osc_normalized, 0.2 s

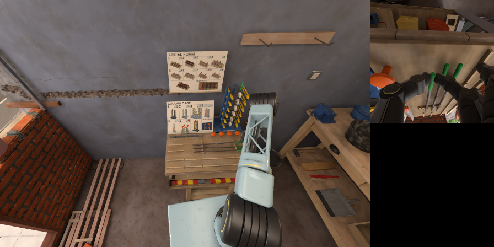R 657 -411 63, -8 45 -89, -99 8 13, 3, tips 0 -14 175, 30 96 175, 0 12 177, -30 95 175. Base. Camera 19 189 1079, 67 -11 -74, -16 -99 0

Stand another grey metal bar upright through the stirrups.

[0.001, 0.040, 0.231, -0.141, 0.001, 0.005, 1.00, 0.000, 0.000, 0.000, 0.000, 0.000, 0.000, 0.000, 0.000, 0.000, 0.000, 0.000, 0.000, 0.000, 0.000, 0.000]
